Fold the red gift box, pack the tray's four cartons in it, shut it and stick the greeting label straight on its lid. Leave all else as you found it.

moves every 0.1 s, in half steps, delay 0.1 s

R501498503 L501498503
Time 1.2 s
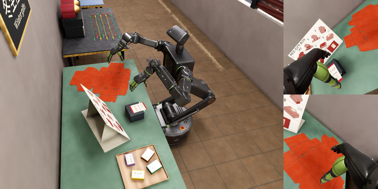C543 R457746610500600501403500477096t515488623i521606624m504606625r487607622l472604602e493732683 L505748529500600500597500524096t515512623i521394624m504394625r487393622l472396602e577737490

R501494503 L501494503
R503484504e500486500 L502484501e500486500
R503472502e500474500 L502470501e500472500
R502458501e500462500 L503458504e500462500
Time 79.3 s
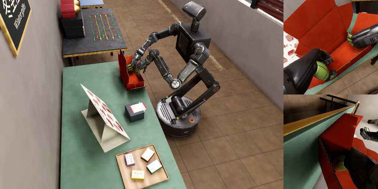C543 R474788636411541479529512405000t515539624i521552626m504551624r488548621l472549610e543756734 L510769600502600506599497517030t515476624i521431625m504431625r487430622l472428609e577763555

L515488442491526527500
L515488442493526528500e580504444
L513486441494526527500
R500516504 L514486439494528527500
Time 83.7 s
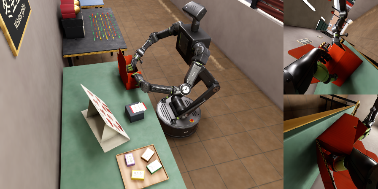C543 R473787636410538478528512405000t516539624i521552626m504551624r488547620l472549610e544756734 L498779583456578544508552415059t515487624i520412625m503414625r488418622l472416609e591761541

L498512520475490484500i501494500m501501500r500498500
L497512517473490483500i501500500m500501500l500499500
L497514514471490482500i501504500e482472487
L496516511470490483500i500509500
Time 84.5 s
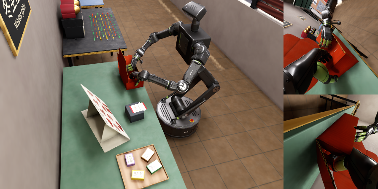C543 R473787636410538478528512405000t516539624i521552626m504551625r488547620l472549610e544757734 L497784587470595510526518405061t515491624i521412625m504416625r488416622l472413609e584753538

Rm500494495r500500501 Li500506500
L501502498498498499500t500499500i500503501r500504500l500505500
Rm501496496r501498500 L496506503493498496500t500493500i500505501m500502500
L491510508486496492500t500492500i500505500r500504500
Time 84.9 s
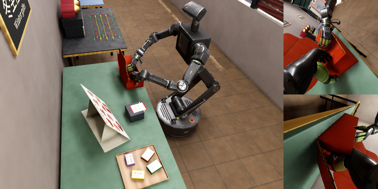C543 R473788636410538478528512405000t516539624i521552626m504550624r488548621l472549610e544757734 L497784587471595509526518405061t515490624i521414625m504416625r488417622l473415609e584753538

L489514512484494488500m500502500l500501500
R503512502 L489514512483494490500t500495500i500505500m500504500r500503500l500503500
Rm500497499r500498499 L491514508483496490500t500495500i500505500m500505500r500504500l500504500
L493512505483496490500t500495499i500505500r500504500l500504500
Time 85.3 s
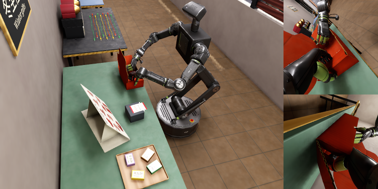C543 R473787636410538478528513405000t516539624i521552626m505550623r488547621l472549610e544757734 L494787589478598497531504405047t515482624i521419625m504420625r488422622l473420609e577751542

L494512499482496492500t500494499i500504500m500504500r500504500l500504500
L494512499482496495500t500493499i500504500r500504500
L492510498486496497500t500492499i499504500m500503499l500503500
L491506495492498498500t500491498i499505499m500504499r500503500
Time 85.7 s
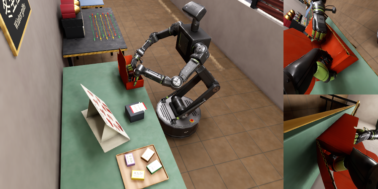C543 R473787636410538479528513405000t516539624i521552626m505551624r488547621l472549610e544757734 L493789588484597485533491406041t516480624i521423625m504424625r488426622l473425609e574749544

L493504496494500499500t500490498i500505499l500502500
L495504497496500500500t499490498i500506499m500503499r500502500l500502500
L497504496497498501500t499489499m500503500
L497504496497498501500t499488498i500505500m500503500
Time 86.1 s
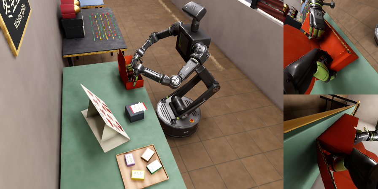C543 R473787636410538479528513405000t516539624i521552626m505550624r488547621l472549610e544757734 L492791587486597479534485407033t517476623i521427625m504428624r488430622l472427609e572748546

Rr500497498 L499502497t499487498i500506500m500503500r500502500l500502500
Lt499487497i500507499m500504499r500503500l500503500
Lt499485496i499508498m500505499r500503500l500504500
Lt499484496i499508499r500503500
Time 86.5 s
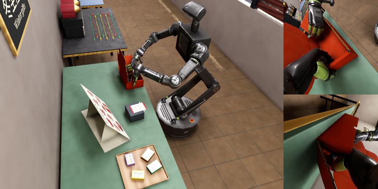C543 R473787636410538479528513405000t516539624i521552626m505550624r487547620l472549610e544757734 L492791586486596477535483408026t516472623i521431625m504431624r488432622l472430609e572748546

Rm499498499 Lt499483496i500507499m500503500l500502500
Lt499482495i500507499m500503500r500502500l500502500
Lt500481494i500508498m500504499r500502500l500503500
Lt500480493i500508498m500505499r500503500l500503500
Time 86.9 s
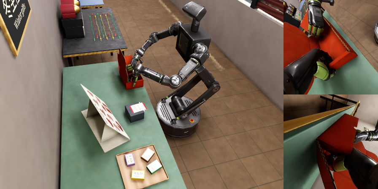C543 R473787636410538479528513405000t516539624i521552626m504550624r487547620l472549610e544757734 L492791586486596477535483408018t516469623i521436624m504435624r488435622l472433609e572748545

Lt501479493i500508498m500505499
Lt501478492r500502500l500502500
Lt501477491i499506498m500503499r500502500l500502500
Rt503534482m501499500 Lt502476491i499506498m500503499r500503500l500502500
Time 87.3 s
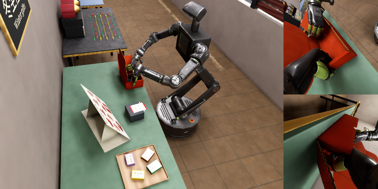C543 R473788636410538479528513405000t516539624i521552626m504550624r487546620l472549610e544757734 L492791585486596477535483408010t515465623i521440623m504440623r488438622l472436609e572747545

Lt502477491i500506498m500504499l500502500
Lt502476490i500507498m500504499
Lt503475489i500507498m501505499r500502500l500502500
Lt503474489i500507498l500502500
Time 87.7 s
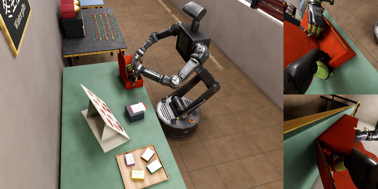C543 R473787636410538479528513405000t516539624i521552626m505551624r487546620l472549610e544757734 L492791585486596477535483408005t515463622i521444623m504443623r488441622l472439609e572747545

L501498510t503473488i500508498m500505499
L502496508504502500500t503472487i499508497m500505498
L503496504512504502500t504471486m500506497r500505498
L503494504521506507500i499510496r500506498
L503494502526506510500t504469484i500512495m500509496l500502500
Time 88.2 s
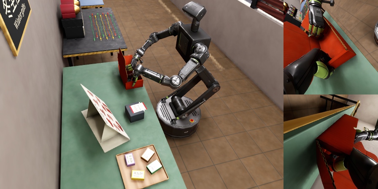C543 R473787636410538479528513405000t516539624i521552626m505551624r487546620l472549610e544757734 L492791585485597480534486407004t515462622i520443624m504442624r488442622l472440609e573748545

L503492502527506509500
L502492501527506509500t504470485r501506497
L502492501526506510500r501507497l501502499
L501490503l501503499
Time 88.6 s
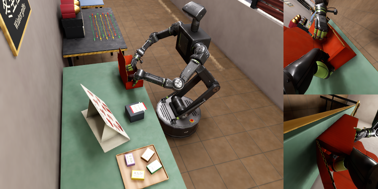C543 R473787636410538479528513405000t516539624i521552626m505551624r487546620l472549610e544757735 L493791584479598498531505405003t514461622i521443624m503442624r487442622l472441609e578752543

hold
L498492508492498498500
L496494511480494495500
L495496513473492494500
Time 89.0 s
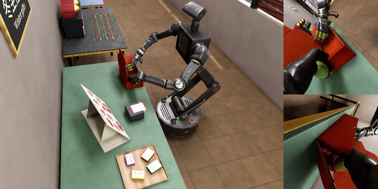C543 R473787636410538478528513405000t516539624i521552626m505551624r487546620l472549610e544756735 L493791584480598499530505405003t515461622i522443624m503442624r488442622l472441609e577751543

L495496513474492492500
Rt502534483i497471484m499500500 L497498510484496496500
Lt504470485m501510495l499500500
L499496506
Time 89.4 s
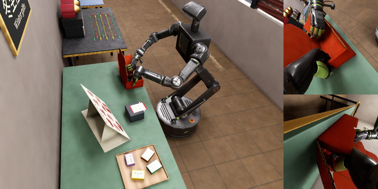C543 R473787636410538478528513405000t516539624i521552626m504551624r487546620l472549610e544756734 L493791585484597483533489406003t515462623i522443624m503443624r488443622l473443609e574749544

hold
L499498506501500503500t504473488i499510497m501508496r500505498l501501500
L502498505501502514500t502481493i499505499m501506497r500504498
L504498505501504526500t501485495i499502499m501505497r500503499
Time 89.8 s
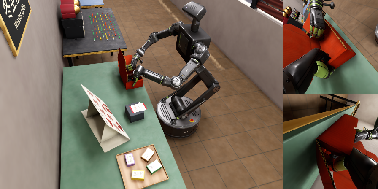C543 R473787636410538478528513405000t516539624i521552626m504551624r487546620l472549610e544757734 L493791585483597482533489406004t515462623i521444624m504443624r487443622l472443609e574749544

L504500505503506531500t501489496i499500500m500504498
L505500503502506533500t501491497i500499500m500503498r501502499
L507500504502506533500t500493498i500499501m500503499
L507500504502506533500t500494499i500499501m500502499
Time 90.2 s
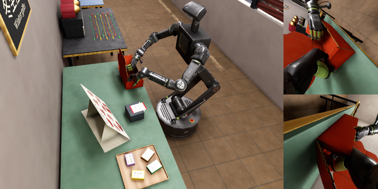C543 R473787636410538479528513405000t516539624i521552626m504551624r487546620l472549610e544757734 L493791585462591483531496405006t515463623i521442624m504443623r488443621l473444609e582753540

L507500504502508533500t501494499i500502500r500501500
L507500504502508533500t501494499i500502499m500501500e544514483
L505500503502506533500t501495499i500501499
L506500501502506533500l500499500
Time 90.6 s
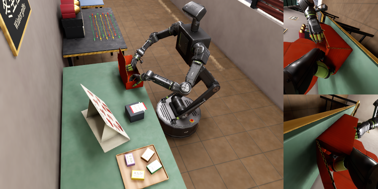C543 R473787636410538479528513405000t516539624i521552626m504551624r487546620l472549610e544757734 L493791585441580486526503404007t515465624i521443625m504443624r488443622l473443609e591756536

L506500501502506533500m500501500
L506502501501506531500t501494498
L504510500503504520500t501495498i500499500m500500499
L502518501t501493498i500499500
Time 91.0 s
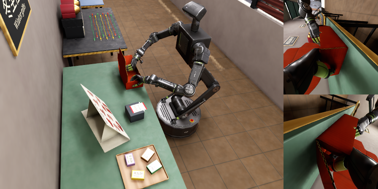C543 R474787636410538479528513405000t516539624i521552626m504551624r487546620l472549610e544756734 L493791586424564490521510403009t515466624i521442624m504442624r488443622l473442609e600760534

Rt501534483m501501501r501498499 L503528499t501494498i500501500
L503536499i500501500
Rm501494496r501498500 L503540499497502501500t501492498m500500501
L503542499t501494499
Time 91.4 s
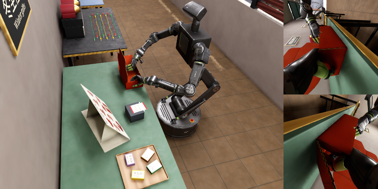C543 R474787636410538479528513405000t516539624i521552626m505551624r488547621l472549610e544757734 L493792586424564491521511403010t514467624i521442625m504442624r488443622l473442609e599760534

L503546499t501498500m500501500r500501500
Rm500497498 L502548497t501501500i500499500m500499499r500499500l500499500
L502548497t501501500i500498500m500498499r500498500l500498500
hold
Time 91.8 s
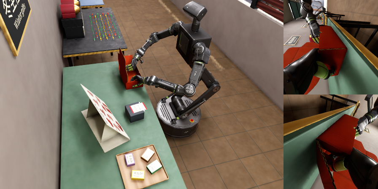C543 R474787636410538479528513405000t516539624i521552626m505550623r488546621l472549610e544757734 L493793586425566492521512403013t513469625i521441625m504441624r488442622l473441609e599760534

hold
hold
R496510495500500504500 L502534497t502499499
R493506496501500507500t500526488i498478489m500498498r500498499 L502524497
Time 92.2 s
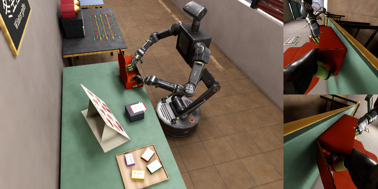C543 R474787636409537479528513405000t516539624i521552626m505550623r488546621l472549610e545757734 L494793586426567492521512403015t513470624i521440625m504440624r488441622l473440609e599759534

R493506496t500509497i499492497m500499499r500499500 L500520496
R495506497500500504500t500499500i500501500m500501500r500501500l500501500
Rt500497500i501503500m500503500r500504500l500504500
Rt499496500i500505500m500505501r500505500l500505500
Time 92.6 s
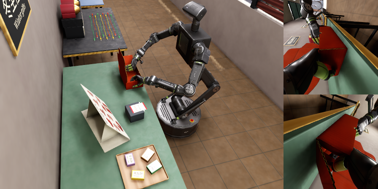C543 R474787636409536478528512405002t516536625i521554626m505552623r488548621l472551610e545757734 L493792586425566492520511403015t515470624i521440625m504440624r488441622l473440609e599759534

Rt499485500i500517500m500513501r500519501l500521500
Rt499484499i500517500m500514501r500515500
Rt500486498i500510499m500511501l501512499 Lt500498500
Rt500492498i500502499m500506501r500507500l501504499
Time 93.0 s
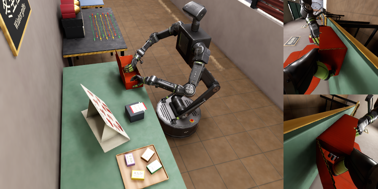C543 R474787636409536478528513405033t515520624i521570626m504567625r488564621l472570610e545757734 L493792586425565492520511403014t515469624i521440625m504440624r488441622l473440609e599759534

Rt500496499 Lt499498500
Rt500499500i500499500
Rt500501501l500501500 Lt499499500
R496500500t500503501
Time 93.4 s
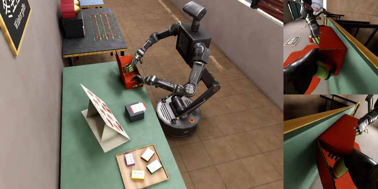C543 R474787636409536478528513405038t515516623i521569625m504569625r488569622l473571609e545757734 L493792586425565491521511403014t515469624i521440625m504440624r488441622l473440609e599759534

R503464502503506504500t500504501
R510424506503510504500t500505500
R514410512499518497500t499505500
R510420519499526490500t500504500
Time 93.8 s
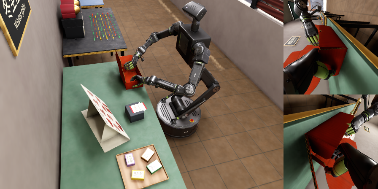C543 R476775637408536485522513403032t515522624i521569625m504569625r488569622l473572609e545756735 L493792586425565492520511403014t514469624i521440625m504440624r488441622l473440609e599759534

R502442524501528482500
R497458526501530478500
R495464529499528474500
R496464532498524471500
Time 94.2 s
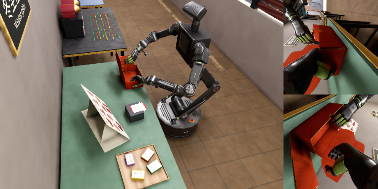C543 R476765644414550503503512401030t515524624i521569625m504569625r488569622l473572609e542754733 L493792586425565492520511403014t514469624i521440625m504440624r488441622l473440609e599759534

R495462536494518469500
R495464541491510467500 Lt499498500
R491468552486504467500
R488476562482498467500
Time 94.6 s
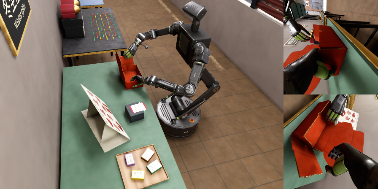C543 R476759653428570506497506400030t515524624i521569625m504569625r488569622l473572609e539746737 L493792586425565492520511403014t514469625i521440625m504440624r488441622l473440609e599759534

R488488571477492471500
R485494576475488475500 Lt499499499
R486500575473488475500
R488506567471488479500
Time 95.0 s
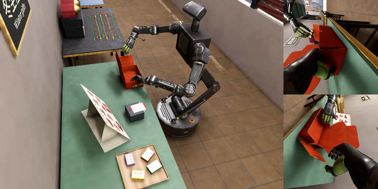C543 R473757667442581491503491400030t515524624i521569625m504569625r488569622l473572609e544742747 L493792586425566491521511403014t514469624i521440625m504440624r488441622l473440609e599759534

R489522551470488481500
R492542539469486482500
R496570519468486484500
R501594503469488485500
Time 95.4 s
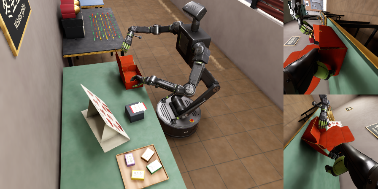C543 R471766677457583465510465407030t515524624i521569625m504569625r488569622l473572609e551747751 L493792586425566492520511403014t514469624i521440625m504440624r488441622l473440609e599759534

R503606495470490488500
R501598494472490489500 Lt500498500
R501562494483494493500
R500520496494498499500
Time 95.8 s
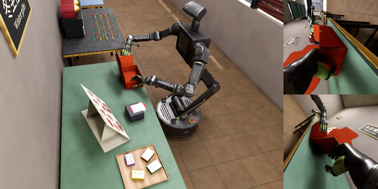C543 R472785676467578447512447416030t515524624i521569625m504569625r488569622l473572609e553759742 L493792586425566492520511403014t514469624i521440625m504440624r488441622l473440609e599759534

hold
hold
R505500475
R510500450
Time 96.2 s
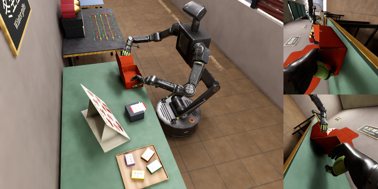C543 R472785674466577446512447416030t515524624i521569625m504569625r488569622l473572609e553759742 L493792586425565492520511403014t514469624i521440625m504440624r488441622l473440609e599759534

R513502436
R513498441500498500500
R510492450495490502500 Lt501498499
R505484462488482505500
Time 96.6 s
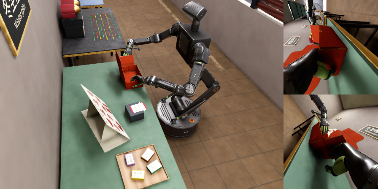C543 R475785662468577444515446417030t515524624i521569625m504569625r488569622l473572609e552762737 L493792586425565491520511403014t514469624i521440625m504440624r488441622l473440609e599759534

R502476464486474504500
R500468463489468503500m499501500
R503470458490466501500
R504474456491468500500t500498500i500503500m499504500r500503500l500502500 Lt500499500
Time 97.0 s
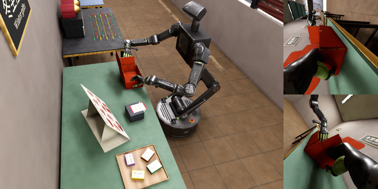C543 R476779654479571432533440427030t515524624i521569625m504569625r488569622l473572609e544761728 L493792586425565492520511403014t514469624i521440625m504440624r488441622l473440609e599759534

R505482462496476500500
R504492472503486499500t500496500i500505500m500506500r500505500l500504500
R504498477504490500500m500506500
R504500477504490500500t500495500i500511501m501508501r500504500l500505500
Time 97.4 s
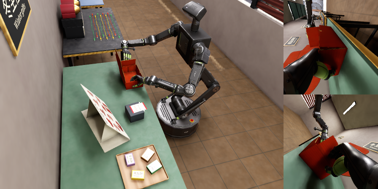C543 R477777648488570430543439433035t515521624i521568624m503573624r488575622l473576609e538757721 L493792586425565492520511403014t514469624i521440625m504440624r488441622l473440609e599759534

R505502475507494499500i500513501m501508501
R506502473510498499500t500495501i500518502m501509501r500504500l500505500
R509504473513502501500i501520502m500508501
R509504475515504502500t500495500i501522501m500504500r500505500l500504500e500496509
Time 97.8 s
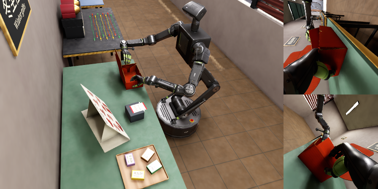C543 R477777644490574434544443430051t515515625i520579625m504583626r488579622l473581609e536756718 L493792586425565492520511403015t514470624i521440625m504440624r488441622l473440609e599759534

R506506481515506502500i501515499m500500499l500503500
R505504482516506500500t500496500i501510499m500500499r500505500l500504500
R507506483522508501500t500497500 Lt500498500
R507508483529510502500i501500500
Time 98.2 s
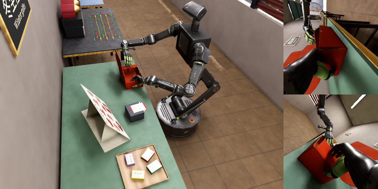C543 R479778641488581442542451424063t515511625i521594625m504584625r488584622l472586609e536755720 L493792586425565491521511403014t514469624i521440625m504440624r488441622l473440609e599759534

R504512484533510503500i500497501m500500501
R503514486534510501500i500494501
R500516488534510501500i500494501 Lt500498499
R496516491531508502500i500493500
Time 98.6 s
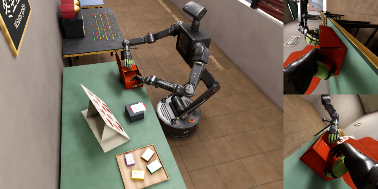C543 R480781639483593466535474410062t515510625i522590625m504584625r488585622l472586609e534751720 L493792586425565491521511403014t514469624i521440625m504440624r488441622l473440609e599759534

R496510495520506502500i499494500
Ri499495500
Ri499495500
Ri500495500
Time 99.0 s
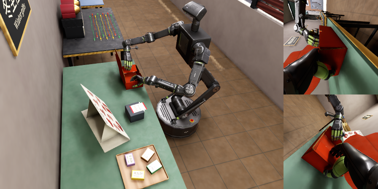C543 R479783638482595475533482407061t515510625i521587625m504584626r488585622l472586609e532750719 L493792586425566491521511403014t514469624i521440625m504440624r488441622l473440609e599759534

Ri500494500
hold
hold
R497504496509502500500t500501500i500498500m500499500r500498500l500498500
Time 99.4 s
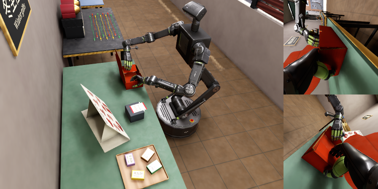C543 R479783638482595475533482408060t515510625i521584625m504584626r488585622l472586609e532750719 L493792586425566491521511403014t514469624i521440625m504440624r488441622l473440609e599759534

R498508492518502501500t501507500i500496500m500498500r500495500l500496500
R497508489520504502500m500498499r500494500l500495500
R497510489520504502500
R498512492521504503500
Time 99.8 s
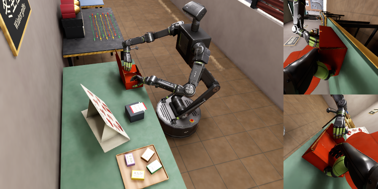C543 R479785637481597488531494405052t515515625i521582625m504582625r488579622l472581609e530747716 L493792586425566491521511403014t514469624i521440625m504440624r488441622l473440609e599759534

R496512495521504503500t500505499i500495500m500496500r500496500l500496500
R495514497520504505500t500506499 Lt500497500
R492512498518504505500t500506499r500496500l500496500
R490510497514504503500t499506500i499496500m500497500r500497500l500497500
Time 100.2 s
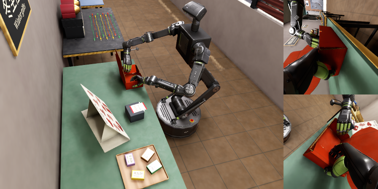C543 R478787637478598501528507404047t516517624i521579625m504578625r488576622l472577609e528745713 L493792586425566491521511403014t514469624i521440625m504440624r488441622l473440609e599759534

R490506497510502503500t499507500i499495500m500497500r500497500l500497500
R489504499t499508499i500494499m500496500
R491506500503500502500t499510498i500493499m500496500r500497500l500497500
R495506502503502502500t499511498i500493499m500496500r500497500l500497500
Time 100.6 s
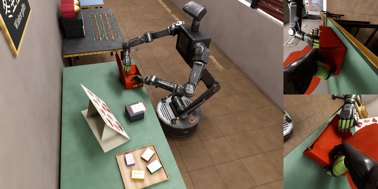C543 R476788637477597507527513405040t516521624i521575625m504575625r488572622l472574609e527744710 L493792586425566491521511403014t514469625i521440625m504440624r488441622l473440609e599759534

R496504503503502502500t499511498i500493499m500496499
Rt500512498i500493499m500496499r500498500l500498500
Rt500512498i500493499m500496499r500498500l500498500
Rt500513497i499493499m500496499r500498500l500498500
